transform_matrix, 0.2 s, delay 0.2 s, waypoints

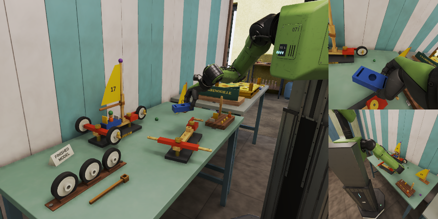R 281 -391 179, 22 -8 -97, -5 -100 7, 38, tips 15 21 124, 24 74 125, 6 74 125, -10 43 56. Base. Camera 755 571 493, -32 -90 -31, -95 32 3
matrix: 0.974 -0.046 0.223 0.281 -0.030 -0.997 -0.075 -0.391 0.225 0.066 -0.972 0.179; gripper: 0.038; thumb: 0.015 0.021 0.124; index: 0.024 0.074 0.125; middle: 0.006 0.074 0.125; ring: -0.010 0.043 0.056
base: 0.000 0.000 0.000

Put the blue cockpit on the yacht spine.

matrix: 0.962 0.162 0.219 0.297 0.162 -0.987 0.021 -0.366 0.220 0.015 -0.975 0.165; gripper: 0.025; thumb: 0.018 0.047 0.117; index: 0.022 0.061 0.123; middle: 0.005 0.061 0.121; ring: -0.010 0.042 0.056
